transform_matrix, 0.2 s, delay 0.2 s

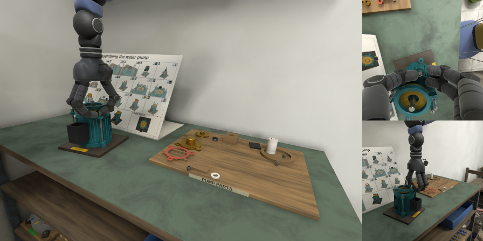R 636 -112 128, 0 0 -100, -92 40 0, 16, tips 0 -21 159, 15 17 160, -15 17 160. Base. Camera 142 -498 303, 93 20 -30, 22 -97 4
matrix: -0.402 -0.916 0.001 0.636 -0.916 0.402 0.000 -0.112 -0.001 0.000 -1.000 0.128; gripper: 0.016; thumb: 0.000 -0.021 0.159; index: 0.015 0.017 0.160; middle: -0.015 0.017 0.160
base: 0.000 0.000 0.000

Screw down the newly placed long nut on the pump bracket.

matrix: -0.405 -0.914 0.000 0.616 -0.914 0.405 0.002 -0.125 -0.002 0.000 -1.000 0.128; gripper: 0.014; thumb: 0.000 -0.018 0.158; index: 0.015 0.018 0.160; middle: -0.015 0.018 0.160
